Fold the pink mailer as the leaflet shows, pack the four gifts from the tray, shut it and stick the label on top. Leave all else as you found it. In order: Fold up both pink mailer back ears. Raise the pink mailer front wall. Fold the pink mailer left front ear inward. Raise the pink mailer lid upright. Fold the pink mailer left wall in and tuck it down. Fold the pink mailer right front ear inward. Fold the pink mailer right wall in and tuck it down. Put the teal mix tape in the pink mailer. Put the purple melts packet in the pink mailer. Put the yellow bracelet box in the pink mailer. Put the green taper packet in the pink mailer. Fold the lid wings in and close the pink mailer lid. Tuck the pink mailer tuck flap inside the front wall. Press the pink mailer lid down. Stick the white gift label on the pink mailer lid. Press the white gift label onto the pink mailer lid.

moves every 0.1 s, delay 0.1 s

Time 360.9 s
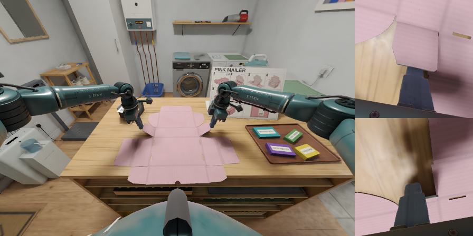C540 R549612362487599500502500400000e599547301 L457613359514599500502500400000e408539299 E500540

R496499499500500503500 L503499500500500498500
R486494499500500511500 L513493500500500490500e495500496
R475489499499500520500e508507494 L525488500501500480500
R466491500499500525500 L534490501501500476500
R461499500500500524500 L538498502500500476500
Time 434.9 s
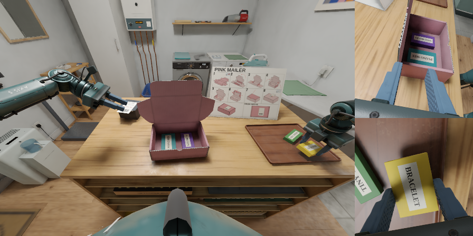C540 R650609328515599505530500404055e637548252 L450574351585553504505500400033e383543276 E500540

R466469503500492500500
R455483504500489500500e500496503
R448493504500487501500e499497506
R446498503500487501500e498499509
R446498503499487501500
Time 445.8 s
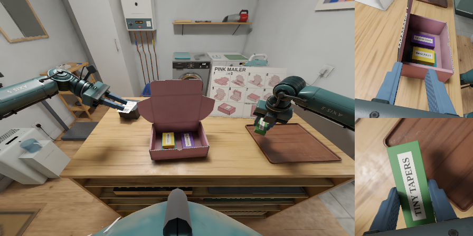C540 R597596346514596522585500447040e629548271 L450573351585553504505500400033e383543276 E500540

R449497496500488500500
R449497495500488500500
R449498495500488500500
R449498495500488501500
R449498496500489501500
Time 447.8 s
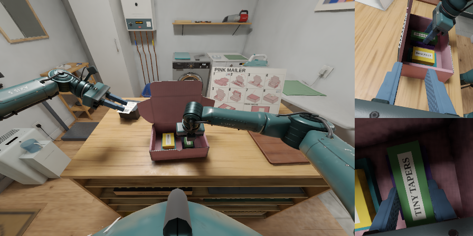C540 R517615342498597526600500508040e589560304 L450574351585553504505500400033e383543276 E500540

hold
R500500500500500500515 L500500500500500500516
hold
hold
hold
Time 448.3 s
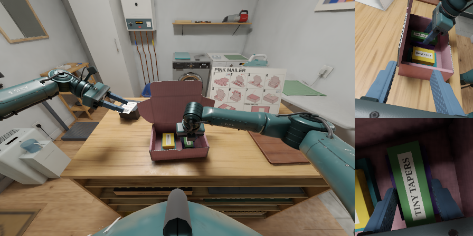C540 R517615342498597526600500508053e589560304 L450574351585553504505500400049e383543276 E500540

hold
hold
R500488498
R500468495
R502454494498502502500
R506451493495507504500
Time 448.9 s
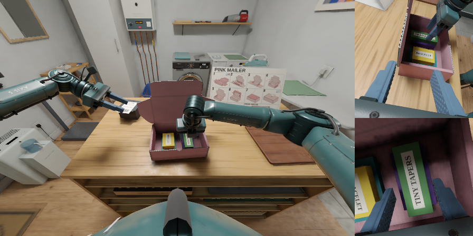C540 R517606340498597526600500508055e590557304 L450574351585553504505500400049e383543276 E500540

R511456495490515508500
R515465497484522513500
R518471499481527516500
R520474500480529517500
R519475501481528517500
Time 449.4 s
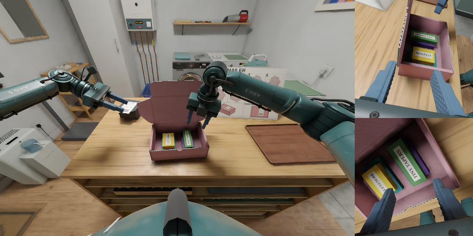C540 R525585338482598504593519469055e597550302 L450574351585553504505500400049e383543276 E500540

R518474505481529517500
R517473510480529516500
R516473516480528516500
R514473522481528517500 L500500510500497500500
R513472528481528517500 L500500527500491500500
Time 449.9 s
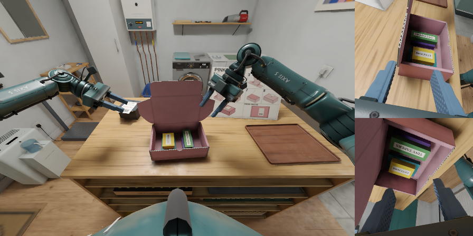C540 R534570344449585488554521418055e606551297 L450574351585553504505500400049e383543276 E500540

R512473532481527516500 L501500538500488500500
R511474535482527515500 L503501541500487500500
R501485531487521512500 L509504532500490500500
R486503522494510506500 L517507519500495500500
R474518512 L522510510500498500500
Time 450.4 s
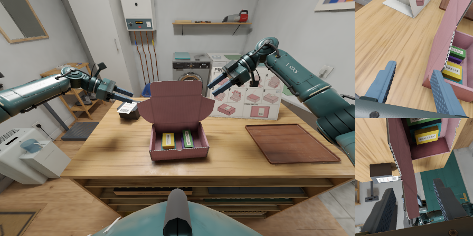C540 R538558361424564494509500400055e604550298 L453575369582553520524500403049e390544284 E500540

R470524505 L522511506
R470525500 L518508503
R469526498 L509503501
R476520498
R489509499
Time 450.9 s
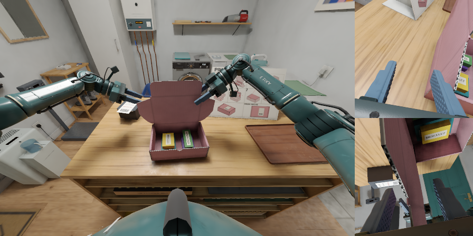C540 R521571362424564493509500400055e596555301 L462579372582553521525500403049e394546288 E500540

R498502500
hold
hold
R500500500500500500460 L500500500
R500500500500500500460
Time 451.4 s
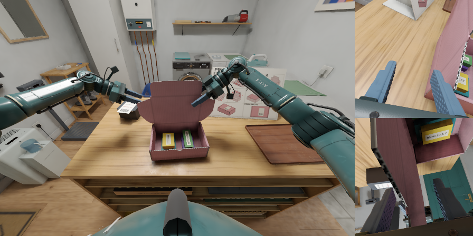C540 R520572362424564494508500400055e595557302 L461579372582553521525500403049e394546288 E500540

R500500500500500500460
R500500500500500500460
R500500500500500500466
hold
hold
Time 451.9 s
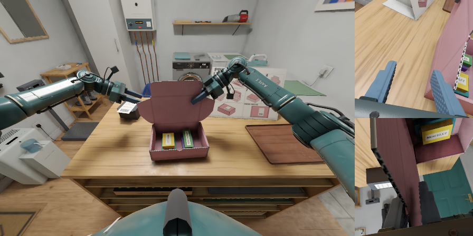C540 R520572362424564494508500400012e595557302 L462579372582553521525500403049e394546288 E500540

hold
hold
hold
L501500495500502500500
L502500485500507500500e497496498
L503500478500511500500
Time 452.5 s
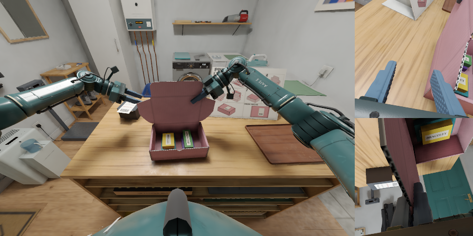C540 R520572362424564493509500400003e595557302 L462579371582553520524500403049e393546288 E500540

L503500476500511500500
L506500476500509500500
L510501476
L516503479
L521504483
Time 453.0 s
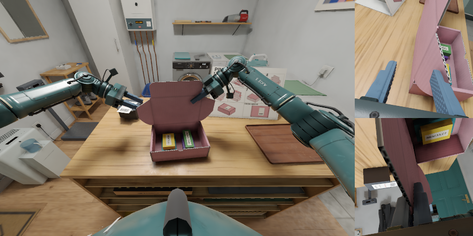C540 R520572362424564491511500401003e595556302 L465578359584553508509500400048e390545284 E500540

L527506491
L534507499
L538508504
L539506506
L530504505
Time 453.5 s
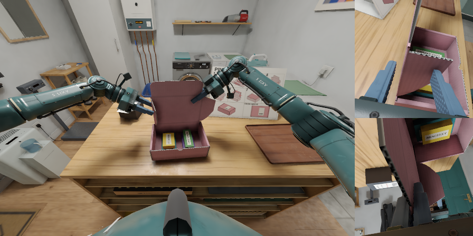C540 R520572362424564493509500400003e595556302 L482581355584553506508500400049e395546290 E500540

L514502503
L503501501
hold
hold
hold
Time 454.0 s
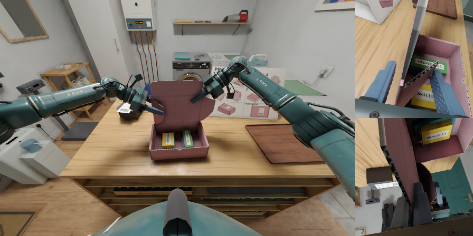C540 R520572362424564494508500400003e595556302 L488582356584553507508500400050e397546291 E500540

L500500502500500500460
L500500503500500500460
L499500504500499500460
L498500504500499500463
hold
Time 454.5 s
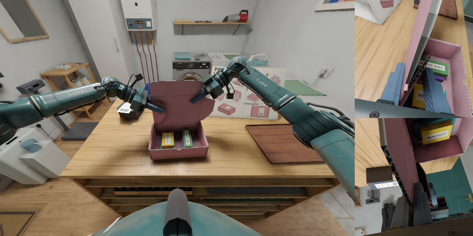C540 R520572362424564494509500400003e595557302 L488582357585553507508500400022e398546292 E500540

L499500501
hold
hold
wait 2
R517501502499502513537
R532503503498502526500
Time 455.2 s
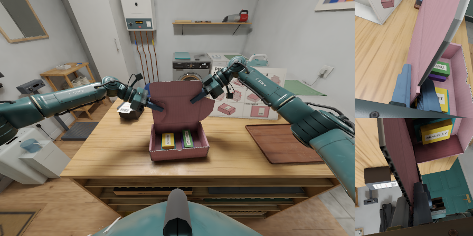C540 R519572362424564492510500400003e595556302 L488582358585553507508500400009e398546292 E500540

R539504503497502531500
R536504502497500531500
R533504502498500530500
R532504499498500529500
R520503488498500518500
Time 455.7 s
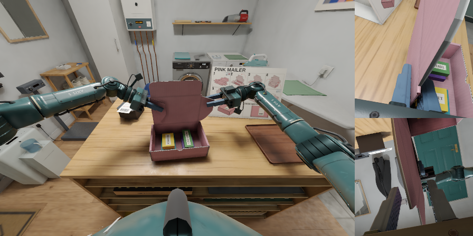C540 R538573363402516492508500400040e601572294 L488582358585553507508500400009e398546292 E500540

R506503476
R496502473
R491502476
R485502481
R481502486
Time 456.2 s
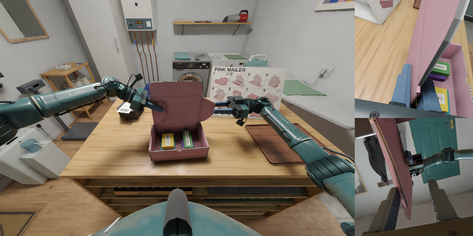C540 R542575353400500492508500400041e607581283 L488582357585553506507500400009e398546292 E500540

R479502492
R478503495 L500500501501498500500
R485504491 L501501496507498501500
R495506486e507502490 L502502490514499502500e486495488
R500508484501500500500 L502503487517499502500
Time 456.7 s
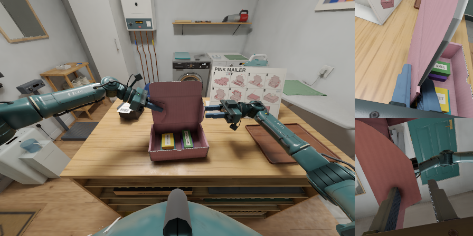C540 R532576347400500492508500400040e609584279 L488582356584553510507507401009e395546289 E500540

R500509484 L502504487517499502500
R500510486 L501505488517499501500
R500511487 L501506488517499501500
R500512487 L501507489517499501500
R500513487 L501508489516499501500
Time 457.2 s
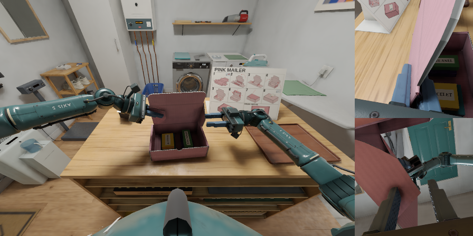C540 R533581339400500492508501400040e612586273 L488584350583550526507537407009e389546283 E500540

R500514488 L501509490516499501500
R500515489 L501510490516500501500
R500515491 L501511491516500501500
R503513492 L501511491516500500500e499485501
R521503493e503501496 L502510492514500500500e506471508
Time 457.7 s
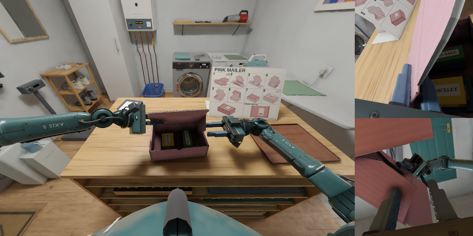C540 R533588333400500492508501400040e614589267 L489588344581541541505565424009e385546278 E500540

R538492495e517487489 L501509495511499501500
R529492498 L501509495510499501500
L500509495510499501500e503497504
R500499500 L499506498506500500500e500505501
Le498503499
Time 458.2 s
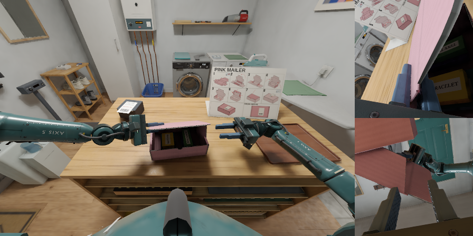C540 R545587331400500492508500400040e620585263 L489592340581532550504581442009e388535282 E500540

hold
hold
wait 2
R499501501
hold
hold
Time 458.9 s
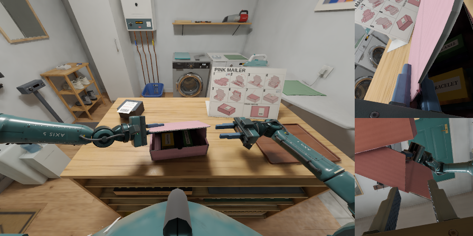C540 R545587331400500492508500400040e619585263 L489592340581531550504582443009e388535282 E500540

hold
R499484503507501490460
R497469505514503480500
R493464505516504477500
R488467503515504478500
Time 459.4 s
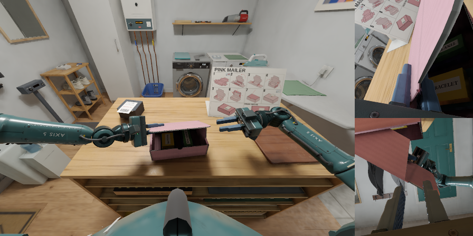C540 R543578332402520496507512401023e623579264 L489592340581531550504582443009e388535282 E500540

R477473500515504479500
R465481496514505481500
R457488493511505485500
R455494492509505488500
R455497491508505489500
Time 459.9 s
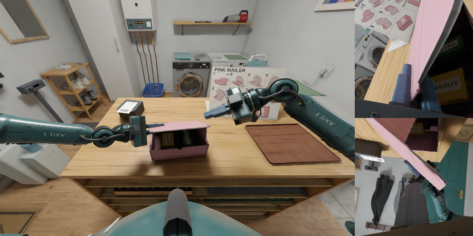C540 R523567329417554515507536407000e622566276 L489592340581531550504582443009e388535282 E500540

R455497491508505490500
R454497491508505490500
R455498491508505490500
R460502491507504492500
R466506491505503493500
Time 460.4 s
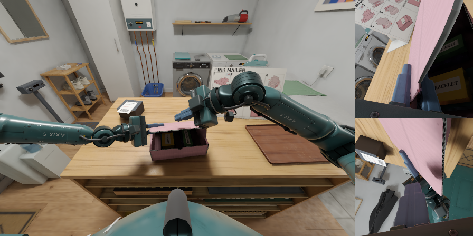C540 R501567324429564529507547412000e609562291 L489592340581531550504582443009e388535282 E500540

R478511492503502496500
R489516492
R497521489
R500524486
R500529490
